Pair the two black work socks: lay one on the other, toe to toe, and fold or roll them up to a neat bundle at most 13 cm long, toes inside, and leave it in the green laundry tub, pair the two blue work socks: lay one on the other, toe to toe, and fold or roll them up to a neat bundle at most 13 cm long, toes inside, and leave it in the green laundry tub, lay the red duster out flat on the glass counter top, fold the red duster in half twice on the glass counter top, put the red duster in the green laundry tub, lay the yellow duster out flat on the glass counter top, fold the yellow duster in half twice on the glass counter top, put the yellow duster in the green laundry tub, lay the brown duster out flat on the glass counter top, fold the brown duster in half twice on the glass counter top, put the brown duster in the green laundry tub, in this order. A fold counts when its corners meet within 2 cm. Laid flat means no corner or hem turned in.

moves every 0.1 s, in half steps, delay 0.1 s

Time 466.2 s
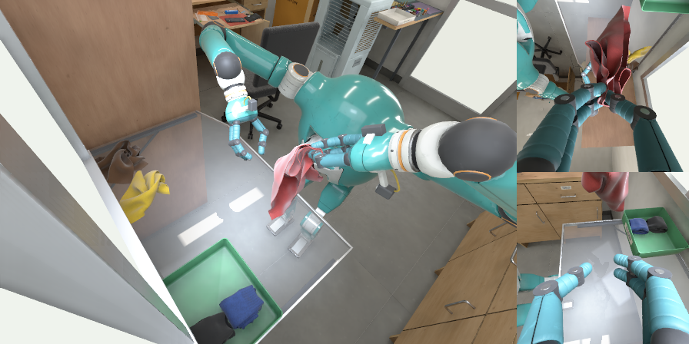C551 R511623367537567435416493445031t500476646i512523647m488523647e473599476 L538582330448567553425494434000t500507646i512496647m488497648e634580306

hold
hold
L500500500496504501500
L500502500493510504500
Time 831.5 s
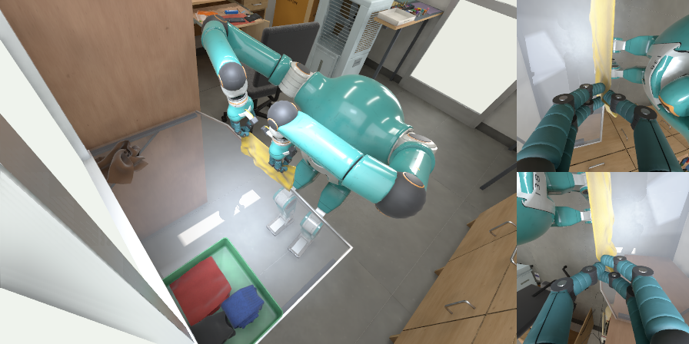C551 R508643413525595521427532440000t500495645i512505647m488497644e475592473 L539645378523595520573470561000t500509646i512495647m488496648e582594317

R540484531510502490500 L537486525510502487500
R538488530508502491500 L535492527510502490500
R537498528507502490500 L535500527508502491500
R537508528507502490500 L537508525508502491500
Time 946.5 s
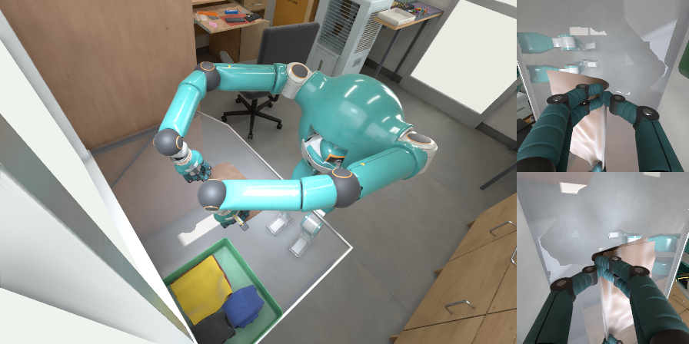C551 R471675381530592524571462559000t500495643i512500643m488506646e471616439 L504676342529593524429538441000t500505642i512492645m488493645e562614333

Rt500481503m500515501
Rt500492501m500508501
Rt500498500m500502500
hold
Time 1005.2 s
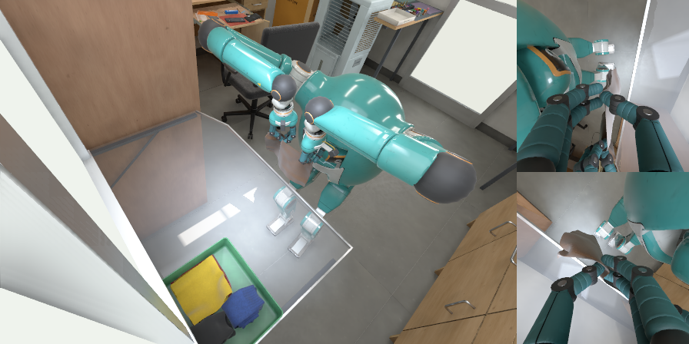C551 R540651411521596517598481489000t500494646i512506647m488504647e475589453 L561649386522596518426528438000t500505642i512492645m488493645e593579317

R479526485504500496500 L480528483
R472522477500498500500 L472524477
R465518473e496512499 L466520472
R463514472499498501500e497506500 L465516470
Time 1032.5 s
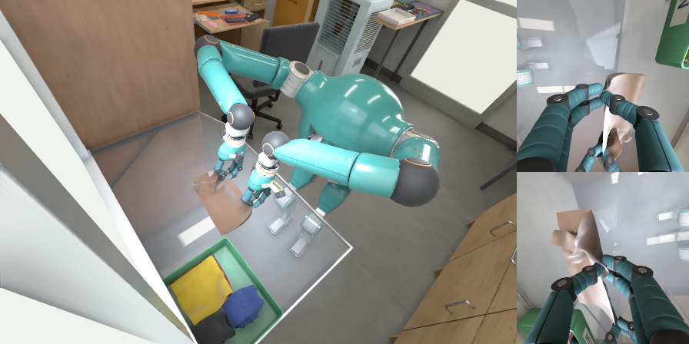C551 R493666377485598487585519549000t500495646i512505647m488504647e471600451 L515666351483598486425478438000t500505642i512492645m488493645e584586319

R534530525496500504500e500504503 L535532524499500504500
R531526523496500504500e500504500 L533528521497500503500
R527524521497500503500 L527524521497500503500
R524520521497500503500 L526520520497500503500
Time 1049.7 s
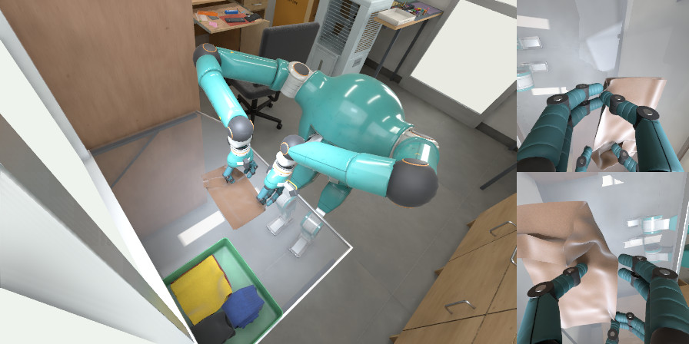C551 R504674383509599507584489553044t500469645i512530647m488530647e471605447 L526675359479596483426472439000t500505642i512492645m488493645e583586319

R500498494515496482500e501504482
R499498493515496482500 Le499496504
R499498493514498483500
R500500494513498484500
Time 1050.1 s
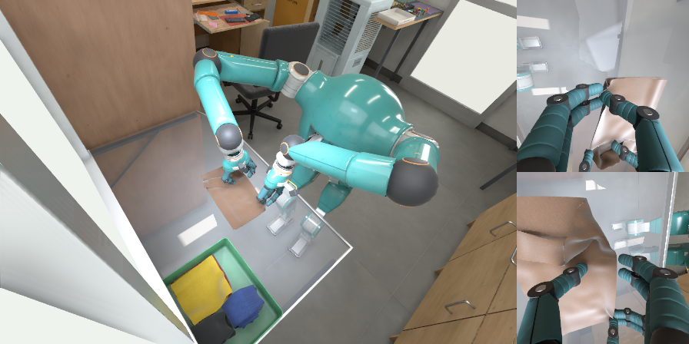C551 R504674382520596517581474553044t500469645i512530647m488530647e471606443 L526675359479596482426472439000t500505642i512492645m488493645e583586319

R496502496508498489500
R492502497
R489502497
R487502499
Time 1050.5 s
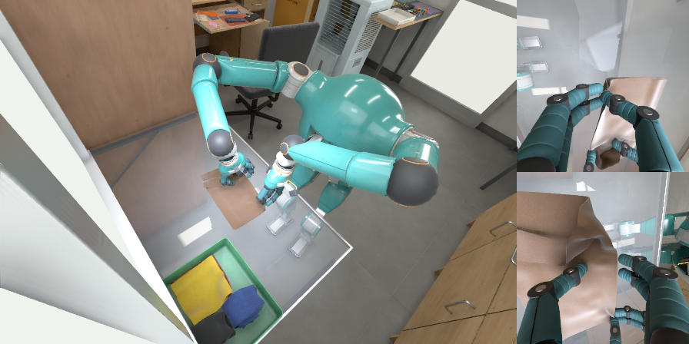C551 R503674381527594522578466552044t500469645i512530647m488530647e471609440 L526675359479596483426472439000t500505642i512492645m488493645e583586320

R487502504
R487502510
R487500513
R487500513
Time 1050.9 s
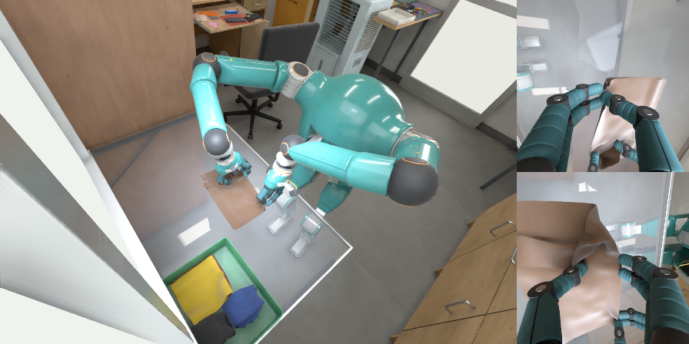C551 R500674383527594522578466552044t500469645i512530647m488530647e471609442 L526675359479596483426472439000t500505642i512492645m488493645e583586319

R490500513
R492500514
R492500517
R492500517
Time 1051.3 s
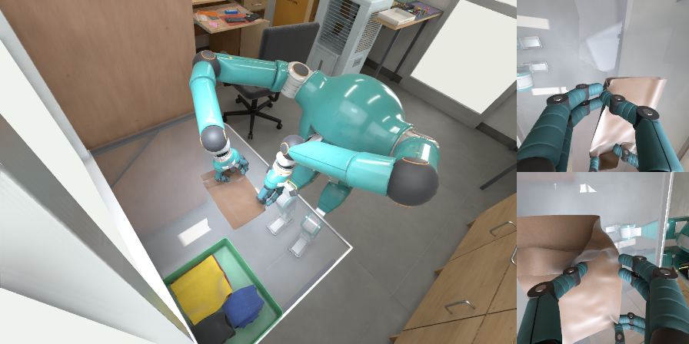C551 R498674385526594522578466552044t500469645i512530647m488530647e470609445 L526675359479596483426472439000t500505642i512492645m488493645e583586319

R492500517
R493500516
R496500510
hold
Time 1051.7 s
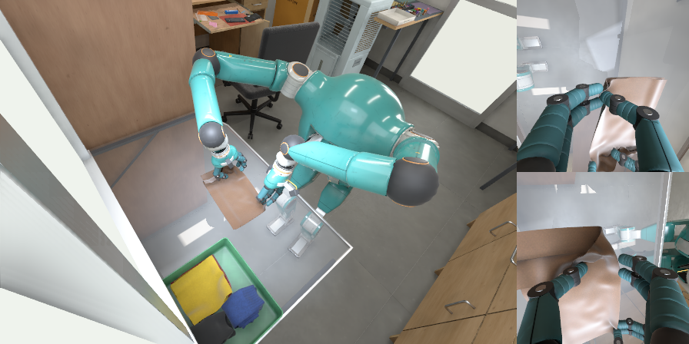C551 R497674389526594522578466552044t500469645i512530647m488530647e470609449 L526675359479596483426472439000t500505642i512492645m488493645e583586319

hold
hold
hold
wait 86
R494500506
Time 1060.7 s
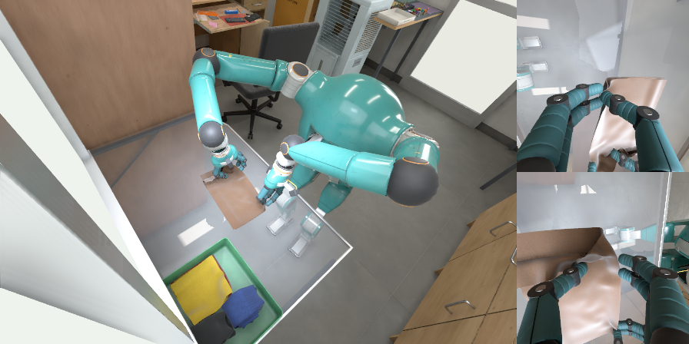C551 R497674389526594522578466552044t500469645i512530647m488530647e470609449 L526675359479596483426472439000t500505642i512492645m488493645e583586320

R492500511
R489500514e500492511
R489500514
R489500514
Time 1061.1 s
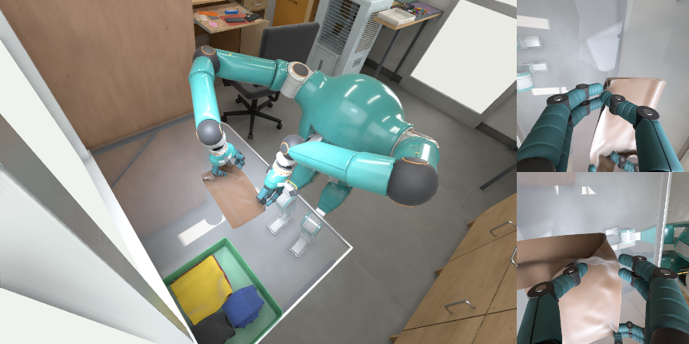C551 R495674391526594522578466552044t500469645i512530647m488530647e470608451 L526675359479596483426472439000t500505642i512492645m488493645e583586319

R490500516
R490500513
R490500513
R489500514
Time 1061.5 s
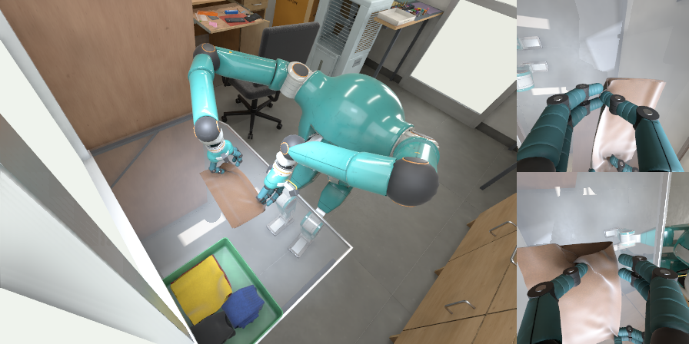C551 R493674394526594522578466552044t500469645i512530647m488530647e469608454 L526675359479596483426472439000t500505642i512492645m488493645e583586319

R489500514
R490500513
R490500513
R494500509
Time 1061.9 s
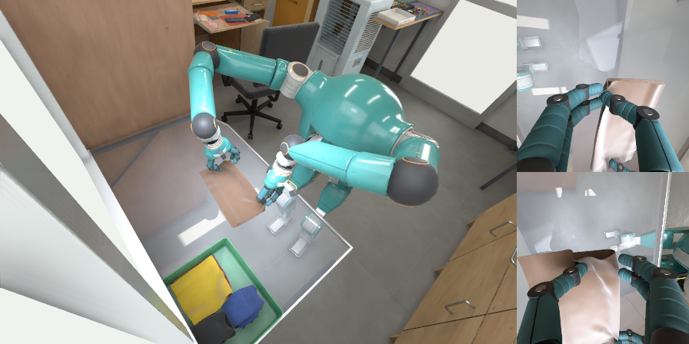C551 R490674397526594522578466552044t500469645i512530647m488530647e469608457 L526675359479596483426472439000t500505642i512492645m488493645e583586319

hold
hold
hold
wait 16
R503496503
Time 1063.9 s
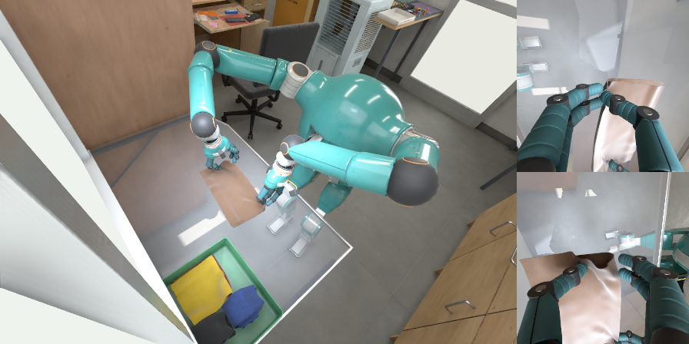C551 R490674398526594522578466552044t500469645i512530647m488530647e469608458 L526675359479596483426472439000t500505642i512492645m488493645e583586319

R507492504
R509494506
R510498507
R510500507
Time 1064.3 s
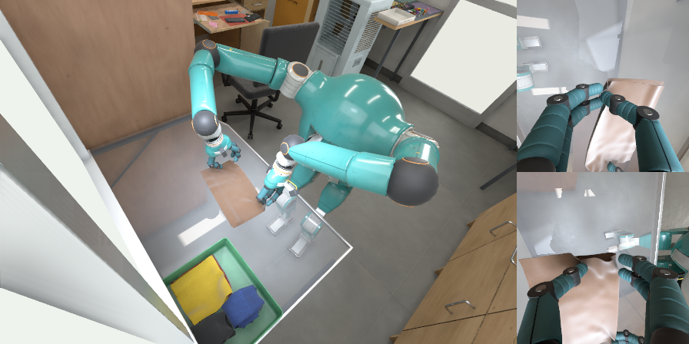C551 R492673399526594522578466552044t500469645i512530647m488530647e469607460 L526675359479596483426472439000t500505642i512492645m488493645e583586319

R510500507
R510500507
R511500508
R511500508
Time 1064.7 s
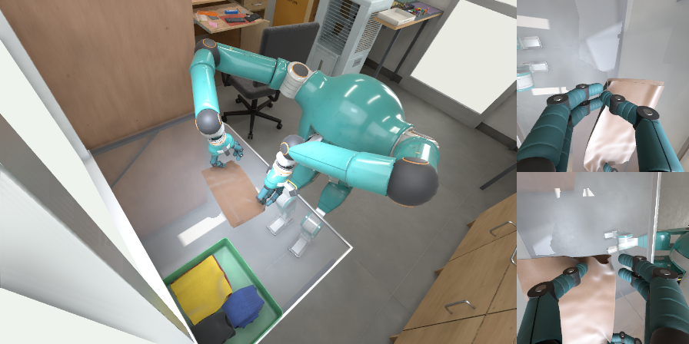C551 R494673401526594522578466552044t500469645i512530647m488530647e469607461 L526675359479596483426472439000t500505642i512492645m488493645e583586319

R510500507
hold
hold
hold
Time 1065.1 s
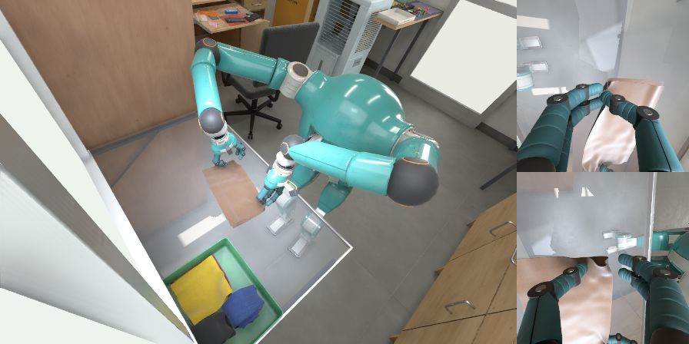C551 R495673402526594522578466552044t500469645i512530647m488530647e469607462 L526675359479596483426472439000t500505642i512492645m488493645e583586319

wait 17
R500496500500502503500 L501500501501502499500t500489495i500512495m500510496
R500490500499504504500 L503500503501504496500t500501500i500501499m500499499
R501486499499504504500 L503498503501504496500t500514503i500490501m500488501
R501488499499504504500 L504498504501504496500t500518504i500487502m500486502
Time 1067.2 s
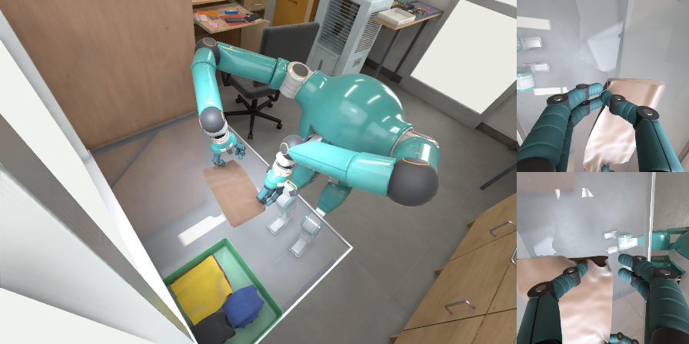C551 R495672402525595521580468551044t500469645i512530647m488530647e470606462 L526675359480597484424474440000t500506642i512492645m488492645e583586319

R501488499499504504500 L503498503503504494500t500516503i500487502m500487502
R500488497497506506500 L501496501503502494500t500507501i500493501m500493501
R500488497 L503494500504502496500m500497500
R501488499497504503500 L503494500504504496500
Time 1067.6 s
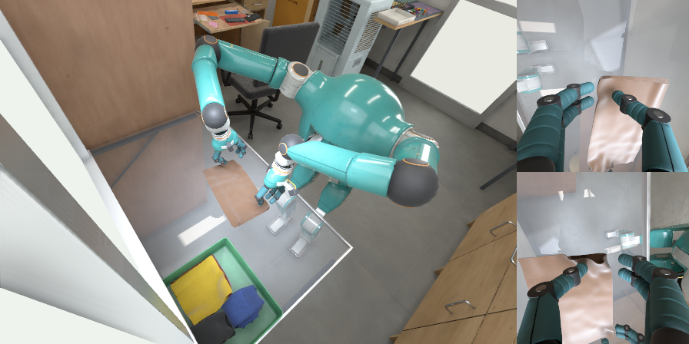C551 R495669401522596518583472548044t500469645i512530647m488530647e470605463 L527675360483598486422478441027t500523645i512479647m488478647e584586319

L501494501503504494500
L500494503503502494500
hold
R500500500
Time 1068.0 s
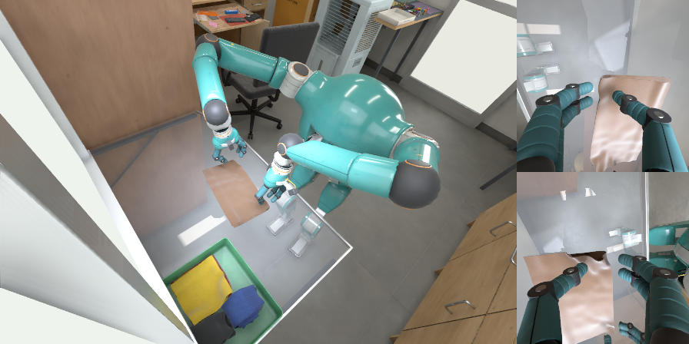C551 R496668401521596517584473548044t500469645i512530647m488530647e470604464 L527673360486598489420482442027t500523645i512478647m488478646e584586318

Re501494499 L501500499
hold
L500500500
L500498500501502499500i500502499
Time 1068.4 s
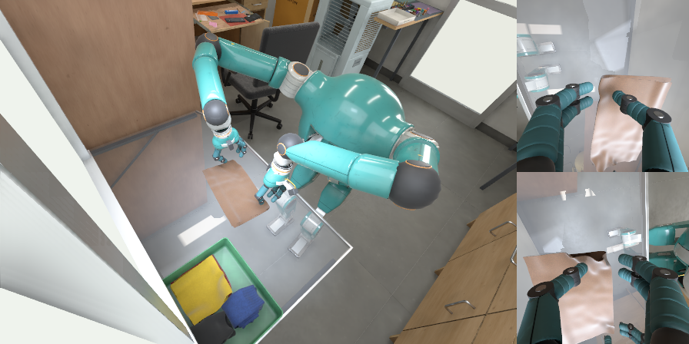C551 R496668401521596517584473548044t500469645i512530647m488530647e470603463 L527673360487598489420483442028t500523645i512478647m488478646e584586318

L499488499501508496500t500499500i500501499m500501500
L497478494504516493500i500501500
L494474492507518490500
L491478492506520489500
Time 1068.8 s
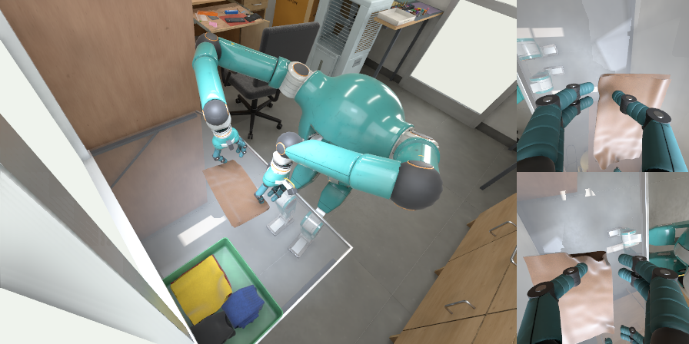C551 R495668401522596517584473548044t500469645i512530647m488530647e470603463 L527671360489599491417486447026t500522645i512479646m488479646e585586318

L486484494503524492500
L482486496501530496500
L480490494501534496500
L477492494501534496500
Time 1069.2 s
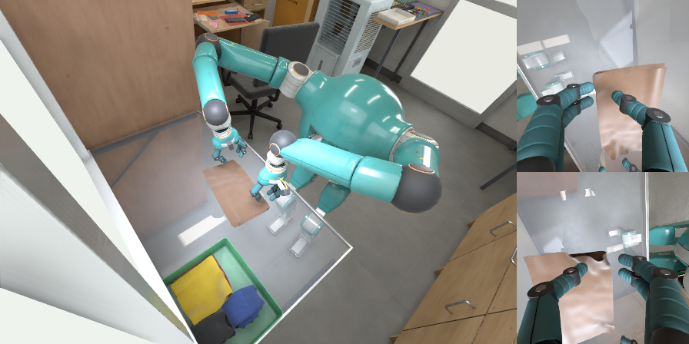C551 R495668401522596517584473548044t500469645i512530647m488530647e470603463 L524667358494600496408493463026t500522645i512479647m488479646e585588317

L476494493500532497500e489506506
L476494493501532499500e489506506
L475494494503534497500e486512506
L475494494501534496500e483512509
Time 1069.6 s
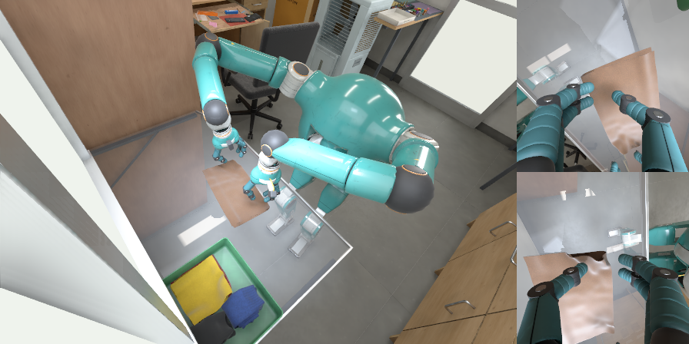C551 R495668401521596517584473548044t500469645i512530647m488530647e470603463 L519665357496600498401496487025t500522645i512479647m488479646e583590318

L475494494500534497500
L477494494500532497500
L476496496501532496500
L473496499503534497500
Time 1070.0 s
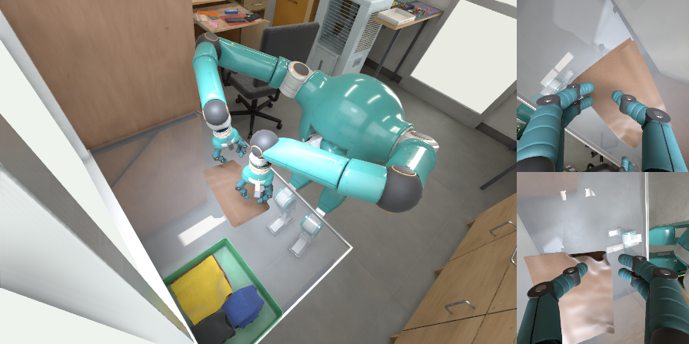C551 R496668401521596517584473548044t500469645i512530647m488530647e470603463 L514664355499600499401499515025t500522645i512479647m488479646e578593320

L470500502501532499500
L470504504501532499500
L470504507504532499500
L470506510504532499500
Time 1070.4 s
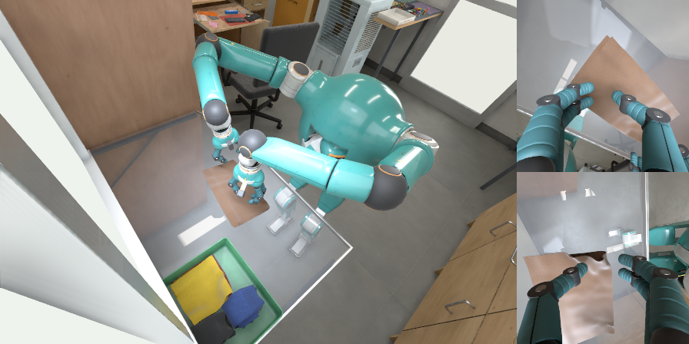C551 R496668401521596517584473548044t500469645i512530647m488530647e470603463 L508664356501600501406501535025t500522645i512479647m488479646e574596322

L470508510503532500500
L469506511503532500500
L469506511501532499500
L469508511503532497500
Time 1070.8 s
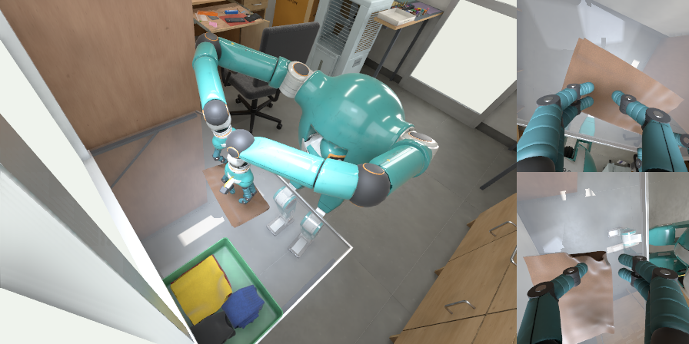C551 R496668401521596517584473548044t500469645i512530647m488530647e470603463 L502665358503600503418500557025t500522645i512479647m488479646e569600327

L469510511504534499500
L472512511503532500500
L475516514501528501500
L477520517501522501500
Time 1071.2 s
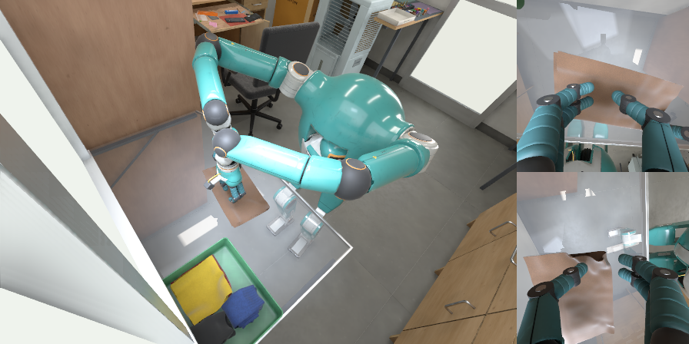C551 R495668401521596517584473548044t500469645i512530647m488530647e470603463 L495667360505600504434500575025t500522645i512479647m488479646e563605333

L479524518501520501500
L482526518501520501500
L489516511
L497506503500504500500
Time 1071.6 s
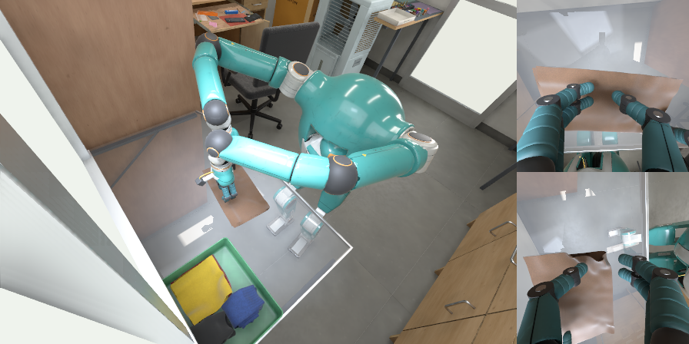C551 R496668401521596517584473548044t500469645i512530647m488530647e470603463 L491672364506600505447499585025t500522645i512479647m488479646e559609339

hold
hold
R493502499500502497500 L499506501
R486506497499502493500 L497510503
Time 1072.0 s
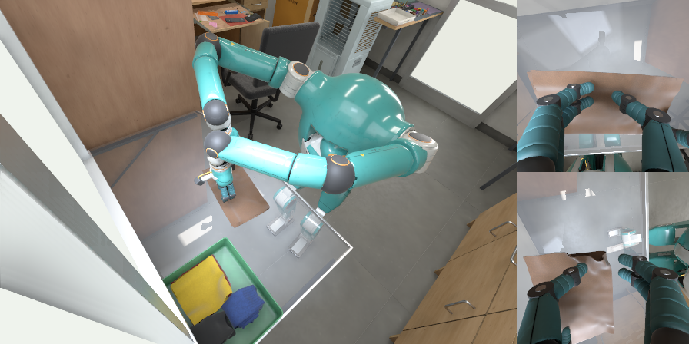C551 R496668401521596517584473548044t500469645i512530647m488530647e470603463 L491673365506600505449499586025t500522645i512479647m488479646e559610340

R483508494497500492500 L496514504
R484508493497500492500 L497514503
R486506494497502492500 L499512501
R487506496497502492500 L500508500
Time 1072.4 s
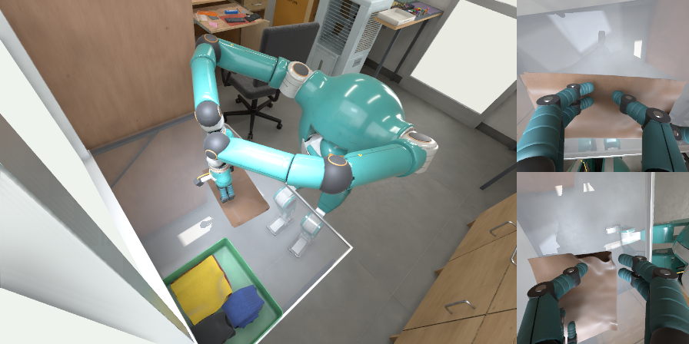C551 R492669400527595516582469547044t500469645i512530647m488530647e470605464 L490675365506600505449499586025t500522645i512479647m488479646e558611341

R492508497 L500508500
R496510499 L500508500
R497510500 L500508500
R497510500 L500510500
